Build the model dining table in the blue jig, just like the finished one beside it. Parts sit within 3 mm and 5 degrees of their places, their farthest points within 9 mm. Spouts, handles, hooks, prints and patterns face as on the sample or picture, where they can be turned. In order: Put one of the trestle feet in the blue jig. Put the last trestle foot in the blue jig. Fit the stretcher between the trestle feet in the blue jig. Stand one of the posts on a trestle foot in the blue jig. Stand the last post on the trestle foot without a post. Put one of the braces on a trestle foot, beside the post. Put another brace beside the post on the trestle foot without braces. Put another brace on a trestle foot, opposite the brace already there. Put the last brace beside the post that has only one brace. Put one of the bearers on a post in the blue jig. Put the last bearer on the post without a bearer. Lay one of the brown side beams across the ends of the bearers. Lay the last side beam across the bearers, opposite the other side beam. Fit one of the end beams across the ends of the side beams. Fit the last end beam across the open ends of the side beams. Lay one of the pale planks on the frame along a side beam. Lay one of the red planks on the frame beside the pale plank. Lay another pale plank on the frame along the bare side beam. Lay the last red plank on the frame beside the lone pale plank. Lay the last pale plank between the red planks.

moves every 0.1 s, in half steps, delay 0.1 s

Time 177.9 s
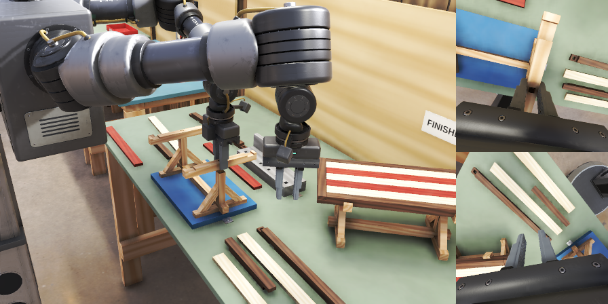C528 R537633445500600500400500505024e526540390 L501645500501600500551500414019e470553547

L500520500
L500522500
L500518500
hold
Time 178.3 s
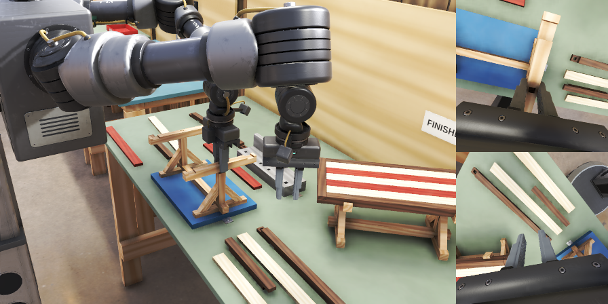C528 R537633445500600500400500505024e526540390 L501647500501600500551500414019e470555547

hold
L500504500
L502500500500500500510
L502500500500500500509
hold
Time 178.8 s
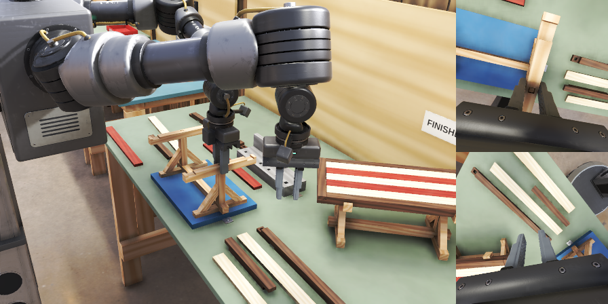C528 R537633445500600500400500505024e526540390 L501648500501600500551500414029e470555546

hold
hold
hold
hold
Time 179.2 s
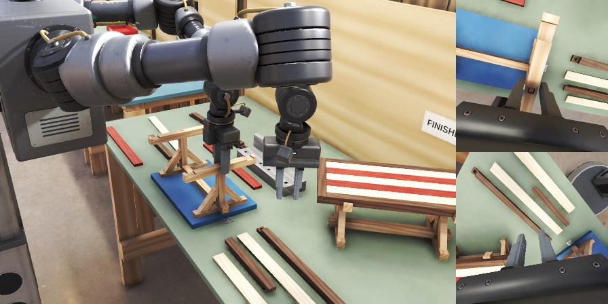C528 R537633445500600500400500505024e526540390 L501648500501600500551500414028e470555546

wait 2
R505506495500496500510 L498488500
R510514488500492500500 L498476502
R523530476500486500500 L498460502
R533544464500480500500 L497454504
R546562450500470500500 L493458517
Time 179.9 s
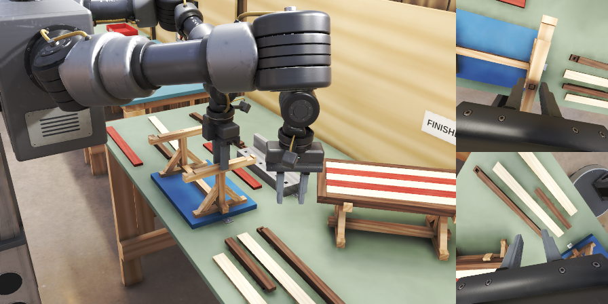C528 R540637442500600500400500498034e526543388 L501643500501600500551500414028e469551548

R557572437500464500500e495550471 L482470531
R561578436500462498500e495560471 L469484555e486474563
R561576436500462498500e494560477 L457492577e479464578
R554570441500464498500 L447498596e470464596
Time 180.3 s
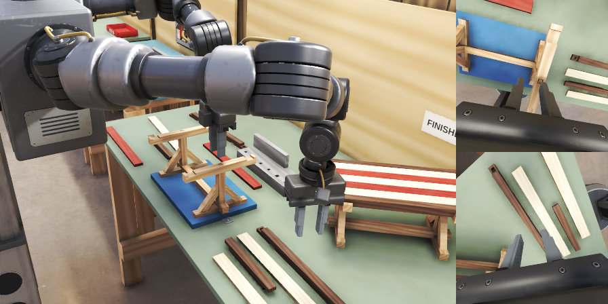C528 R550649432499600500403499478034e525551384 L498637505501600500551500414028e468547554

R548560450500468498500 L442496603
R538550458500474498500e501534496 L437496608
R531540467498480498500e502530500 L437496608
R521526477498486498500e502522500 L439496609
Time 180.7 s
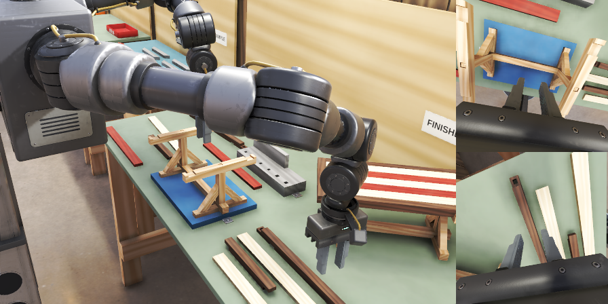C528 R559662421500600500410500457034e525559382 L487637525501600500551500414028e461541574

R513516486500492498500 L439496607
L439494607
R500502498500500500500 L439496607
L439496609
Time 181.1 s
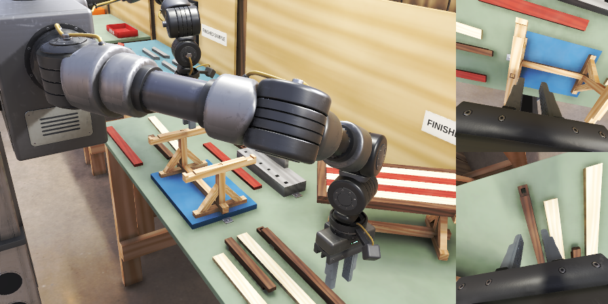C528 R562666418500600500413500451034e525562382 L474636548501600500551500414028e445540599

L439496609e409492585
L439496607e404492578
L439496607e399496573
L440494605e394498568
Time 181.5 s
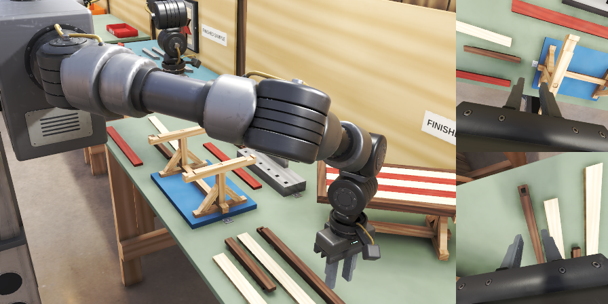C528 R562666418500600500413500451034e525563382 L463635567501600500551500414028e431539612

L439496609e389502561
L439496607e386502552
L441496607
L442496601
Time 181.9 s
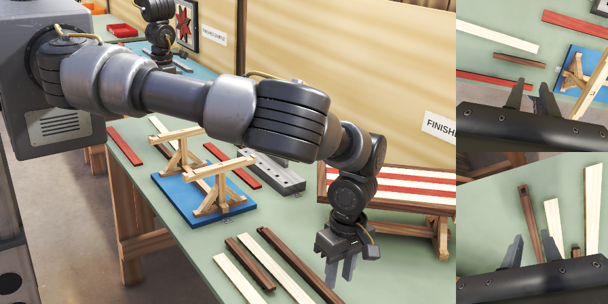C528 R562666418500600500413500451034e525563382 L452634588501600500551500414028e410539624

L448496592
L455498577
L466496561
L478498541
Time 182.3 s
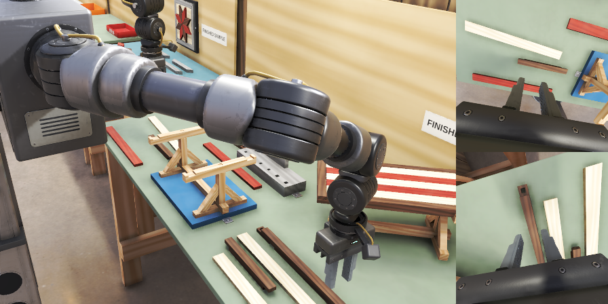C528 R562666418500600500413500451034e525563382 L441634606501600500551499414028e390541630

L487498524
L494500511
hold
hold
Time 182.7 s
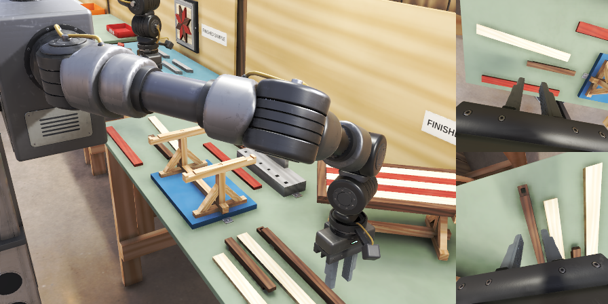C528 R562666418500600500413500451034e525563382 L438633612501600500551500414028e384542631

hold
R497504507
R491510517
R482522533
R475530546
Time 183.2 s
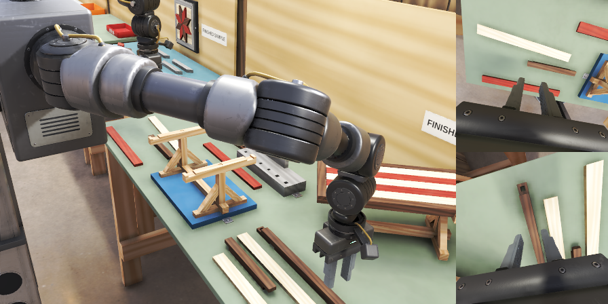C528 R562666419500600500413500451034e526563383 L438633612501600500551500414028e384542631

R473538548
R477540538
R485544526
R493542513e506518522 L500498500
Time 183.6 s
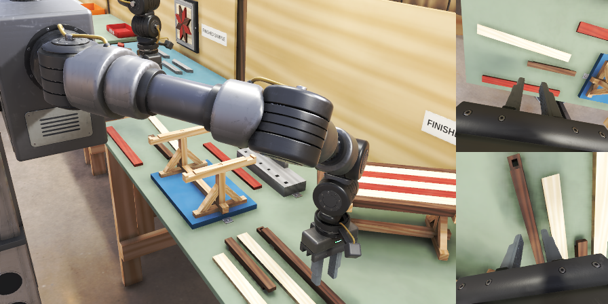C528 R556674428500600500413500451034e528568389 L438634612501600500551500414028e384542631

R497536504
R498524500
R500512500
hold
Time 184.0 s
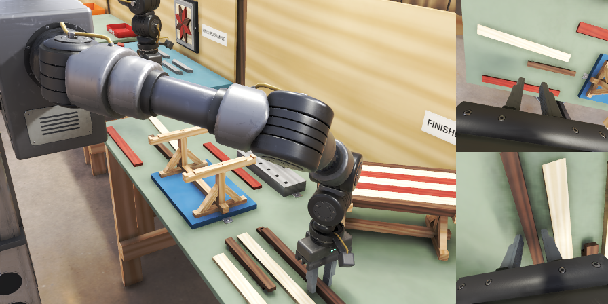C528 R556681429500600500413500451034e529571392 L438633612501600500551500414028e384542631

hold
R500500500500500500466
hold
hold
hold
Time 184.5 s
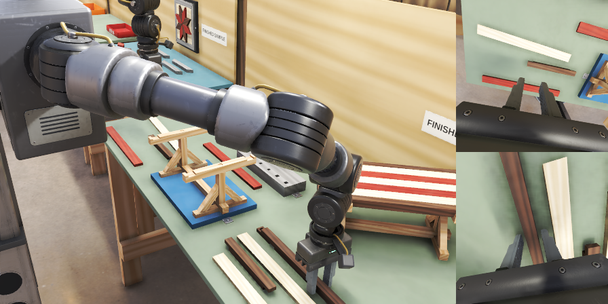C528 R556681429500600500413500451031e529571392 L438633612501600500551500414028e384542631

hold
hold
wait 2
R500488500
R498476500
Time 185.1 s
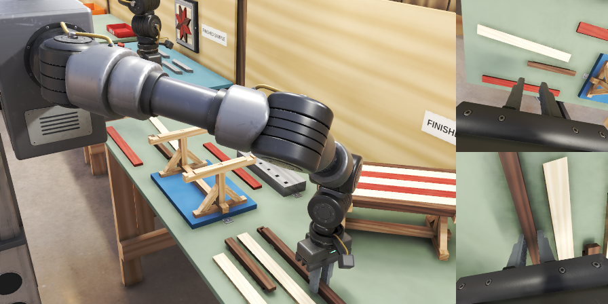C528 R556681429500600500413500451020e529571392 L438633612501600500551500414028e384542631

R495460503
R488448508
R478432520500500502500
R466420530
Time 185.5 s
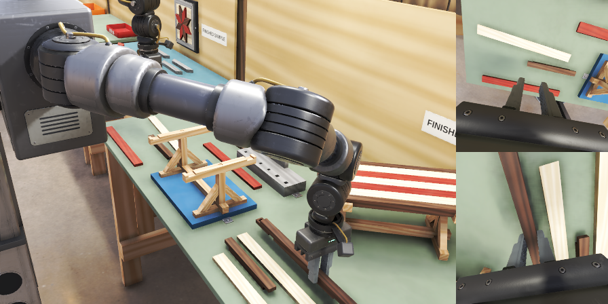C528 R555673430500600500413500451020e528567389 L438633612501600500551500414028e384542631

R456408541499500504500
R451404542e501448504 Le498500500
R451400546499500504500
R449402545497500504500
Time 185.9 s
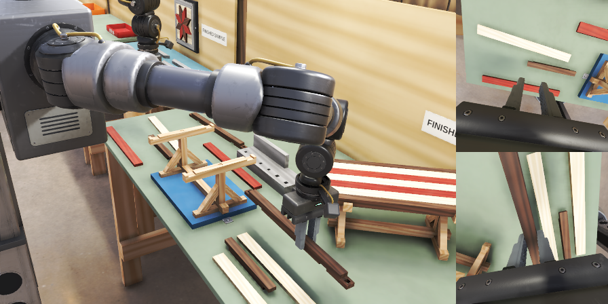C528 R546655438499600499413499451020e528559388 L438633612501600500551500414028e384542631

R444412549497498506500
R439430554e509442538
R430456560499500506500e512450553
R422476569497500506500
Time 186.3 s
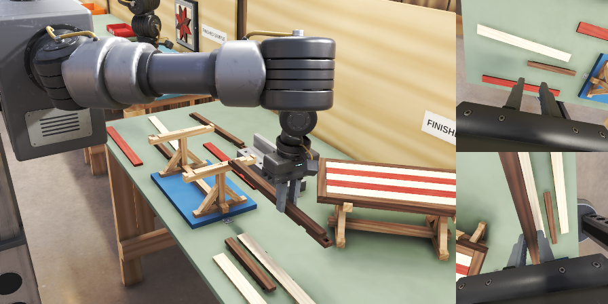C528 R534639449497600498413496450020e529546395 L438633612501600500551500414028e384542631

R413490575497500506500
R410496581497498506500
R410500579499498506500
R410500581499500506500e512494608
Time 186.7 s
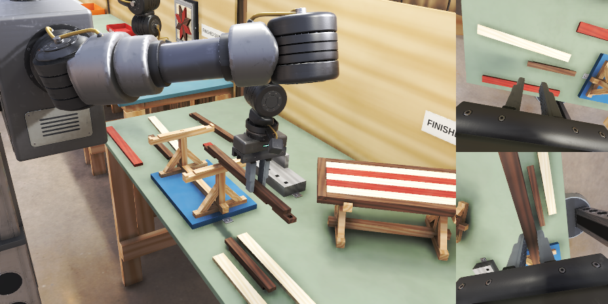C528 R519637462494600495414493450020e533545408 L438633612501600500551500414028e384542631

R408500578499500506500e505494613
R408498580497500506500e500496620
R408498580497498506500e494502619
R410498581499498506500e483502621
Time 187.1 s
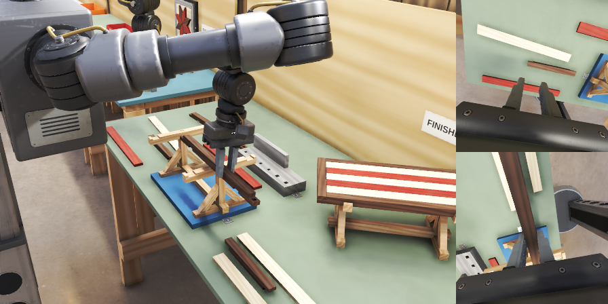C528 R499637480491599493414489450020e534544436 L438633612501600500551500414028e384542631

R410498579499498506500
R412498577499500506500
R417498572499500506500
R425500563499500506500
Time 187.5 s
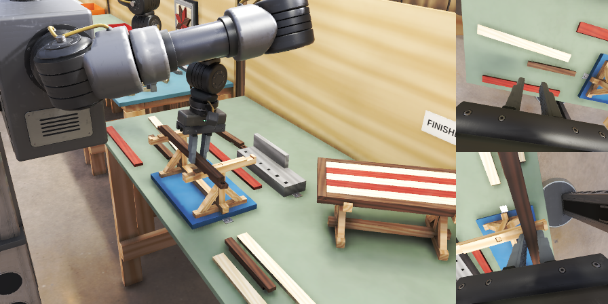C528 R484637493488599492415485450020e530545454 L438633612501600500551500414028e384542631

R442502550
R456506539500500502500
R473510523500500502500
R488512510
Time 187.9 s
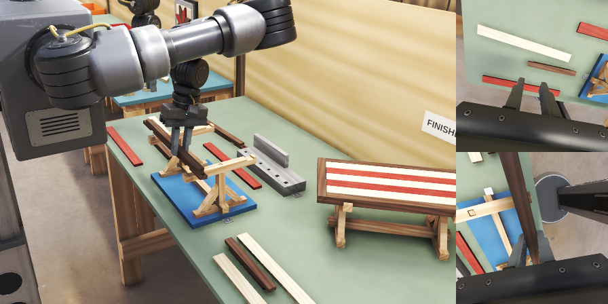C528 R473638503486599491415483450020e524547469 L438633613501600500551500414028e384542631

R498510502
hold
hold
hold
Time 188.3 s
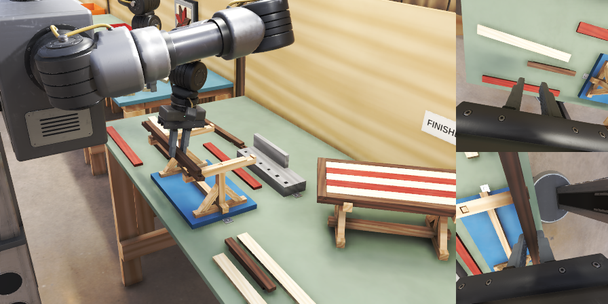C528 R472640503485598491415483450020e524549471 L438633612501600500551500414028e384542631

R502506500
R504514499
R502516498
R502514498e500504502
R500510500
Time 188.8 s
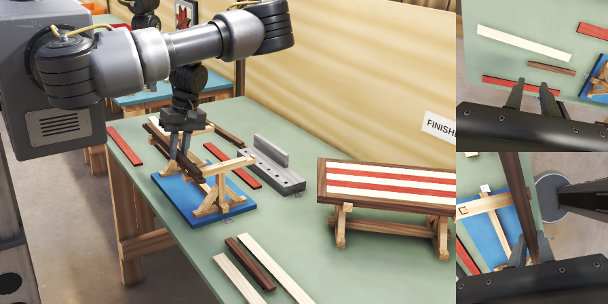C528 R472642503485598491415483450020e524550471 L438633613501600500551500414028e384542631

R500506500
hold
R500500498
hold
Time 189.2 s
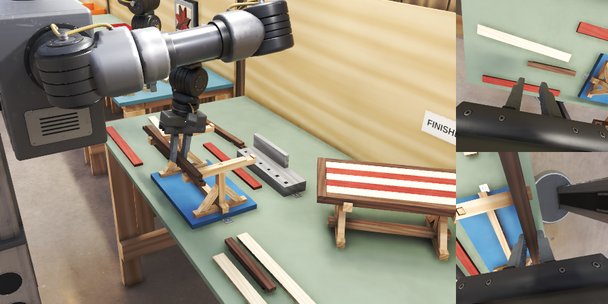C528 R472643503485598491415483450020e524551471 L438633613501600500551500414028e384542631

R500500500
R498500502
R497500504
R498502502
R500504500
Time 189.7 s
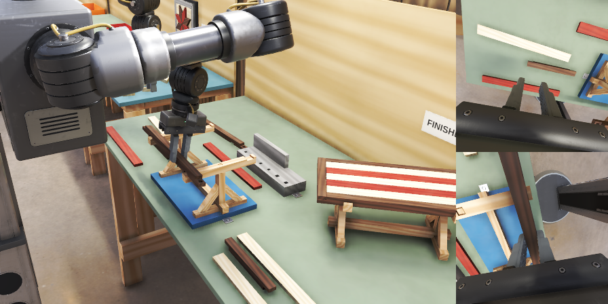C528 R472643504485598491415483450020e524551472 L438633612501600500551500414028e384542631

R502504498
R504504499
R506502501
R506502503
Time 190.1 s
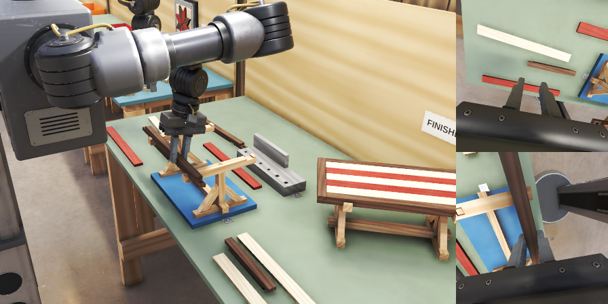C528 R472644503485598491415483450020e524552471 L438633612501600500551500414028e384542631

R506502503
R506502503
R504502503502500498500
R504502503503500494500
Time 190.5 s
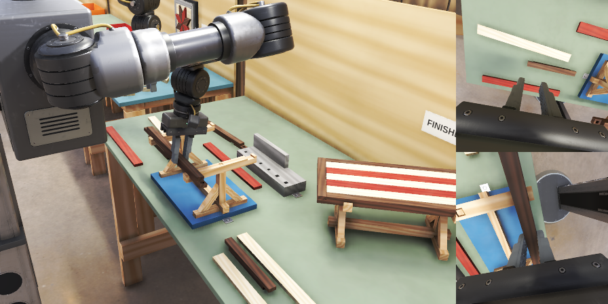C528 R473645504485598491415482450020e524552471 L438633612501600500551500414028e384542631

R502504502507500487500
R500504502512500480500
R500504502515500476500
R500502500515500476500
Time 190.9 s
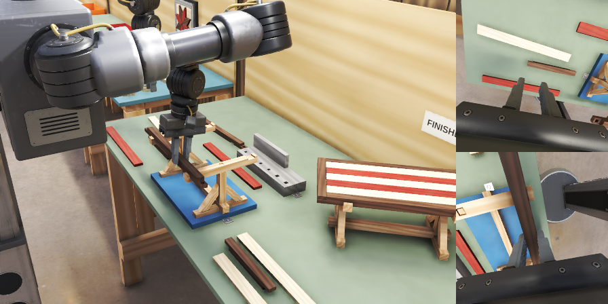C528 R473645504493600495414491450020e522551474 L438633612501600500551500414028e384542631

R498502498509500483500
hold
R498500498
hold
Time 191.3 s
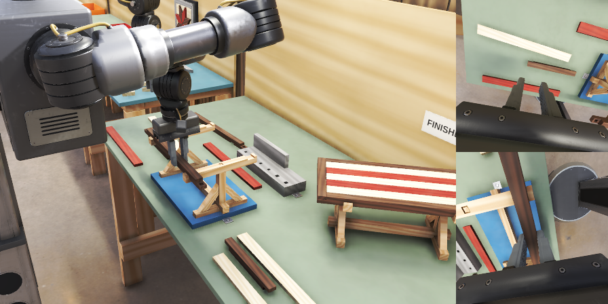C528 R473646504504600502414504450020e519550479 L438633613501600500551500414028e384542631

hold
hold
R500500500500500500510
R500500500500500500509
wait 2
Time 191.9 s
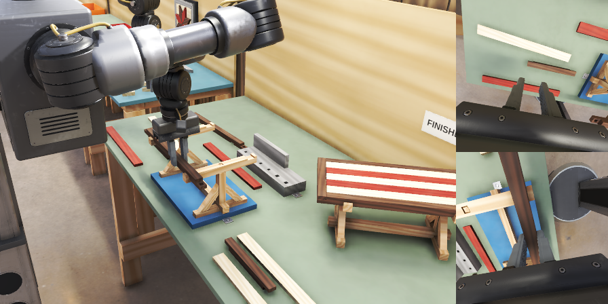C528 R473646504504600502414504450029e519550479 L438633612501600500551500414028e384542631

hold
hold
R500488500 L506504499500504500506
R500478500 L516508499500510500500
R500462498 L533514500500520500500
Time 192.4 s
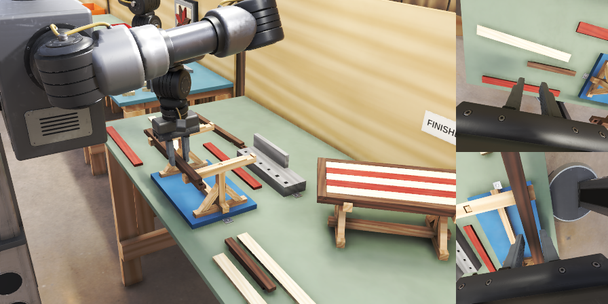C528 R473644504504600502414504450029e519550479 L439634613501600500550500413028e385542631

R503456494e496442489 L547520501500528500500
R514460488e498430479 L557526501500534500500
R527472477e509446465 L563530500500538500500
R542484459e530476440 L565530502500540500500
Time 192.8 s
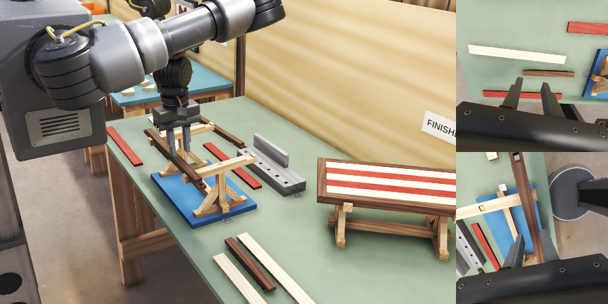C528 R475637503504600502414505450029e518540477 L448638613501600500532500405034e393543630

R559492444500500502500e545494415 L567530500500540500500
R576498431e553500390 L567528500502540500500
R583498424e550502377 L567528498500540500500
R586498421500500502500e544504364 L565530500500542498500
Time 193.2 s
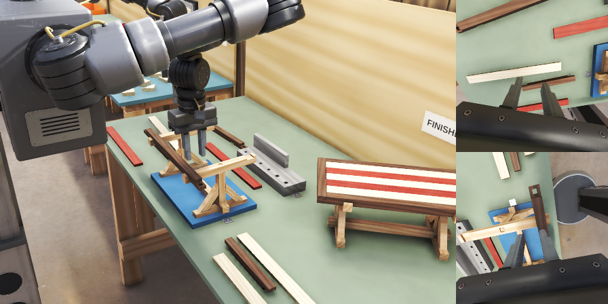C528 R489635490503600502414504450029e528537455 L462645613500600500502500400034e410546625

R586498421e532504362 L565530502500540498500
R586498421498500502500 L562530504500540498500
R588496421 L565530502500540500500
R588496421 L567530500500542500500
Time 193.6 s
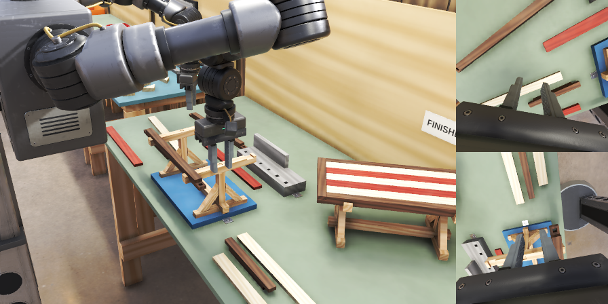C528 R504635476502600501414502449029e533537434 L473650613500600500478500402034e419549622

R588498419 L567530500502540500500e562530465
R586498421500500502500 L565528502502540498500
R585498424 L563530502500540498500e554538461
R578496429 L564528504500540498500e555540457
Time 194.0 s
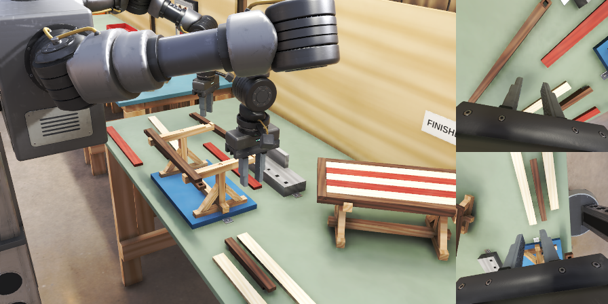C528 R523634459500600501414501450029e531540403 L488657613500600500449500414034e435556612

R571498434498500500500 L563530502500540500500e560542450
R559498446 L565530502500540500500e560546440
R547500458 L561530501500538500500e559548436
R534498472 L553524502500532500500e551544436
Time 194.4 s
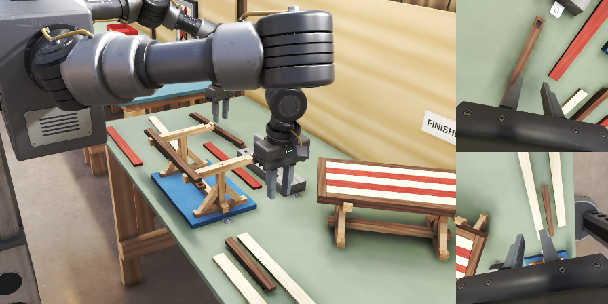C528 R535634447500600501414500450029e527542391 L501663614499600499428499431034e446565601

R519498483498500500500e496496491 L540518501500526498500e541542445
R507498493 L528512503502518498500e529532457
L516508501502510498500
L508506501
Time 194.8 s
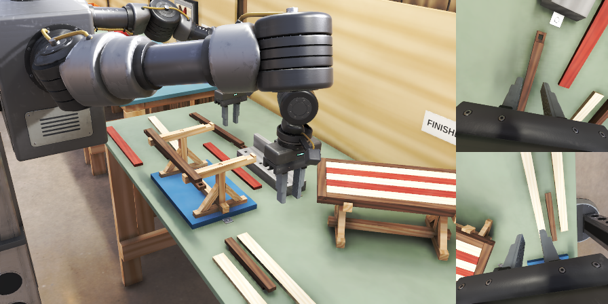C528 R538634445500600500414500450029e527542390 L507666614500600500419500442034e453572592

R500498500 L504500503500502500500
hold
hold
hold
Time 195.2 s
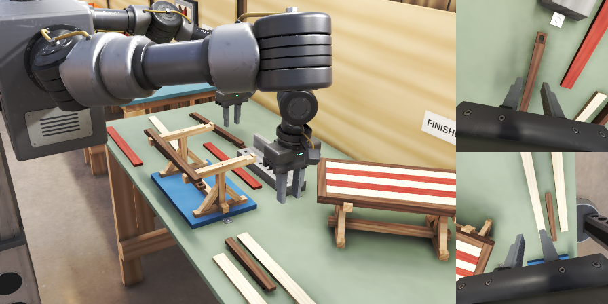C528 R538634445500600500414500449029e527542390 L507666614500600500418500443034e454572591

L495504507
L487510516
L476522530
L470530539
L468538543
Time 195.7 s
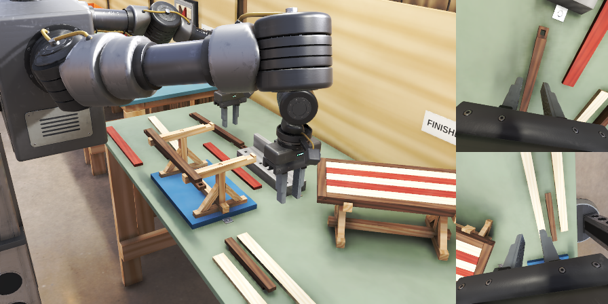C528 R538634445500600500414500450029e527542390 L505668617500600500418500442034e452573592

L473542536
L481544523
L490544510
L497534504
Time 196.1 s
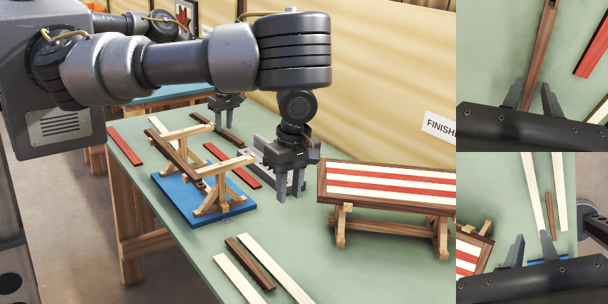C528 R538634445500600500414500450029e527542390 L500677624500600500418500442034e450582593

L502524500
hold
L500504500
hold
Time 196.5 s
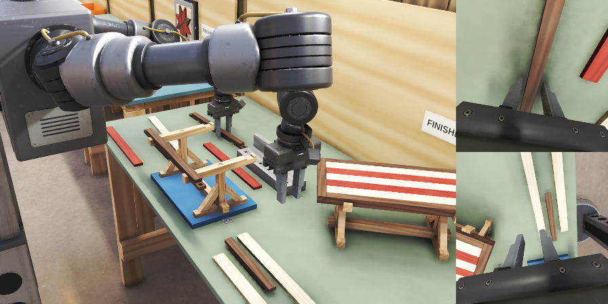C528 R538634445500600500414500450029e527542390 L500681624500600500418500442034e451585590

L498500500500500500466
hold
hold
hold
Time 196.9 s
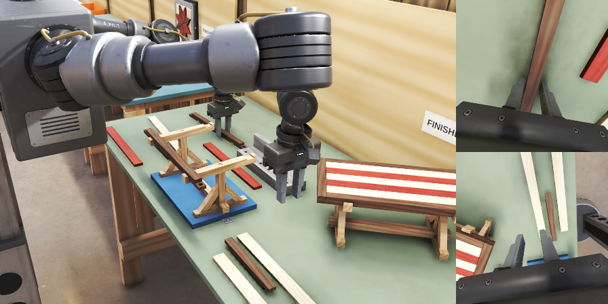C528 R538634445500600500414500450029e527542390 L500681624500600500418500442022e450585591

hold
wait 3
L500490500
L500478500
L501462494
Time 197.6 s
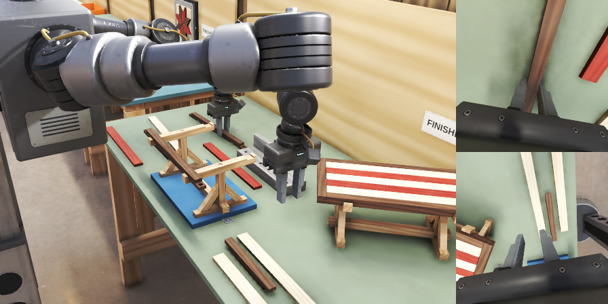C528 R538634445500600500414500450029e527542390 L500679624500600500418500442020e450583592

L501452482
L504444458500500498500
R498500500500500500471 L506440438503500496500
R491500506 L510440414503502496500
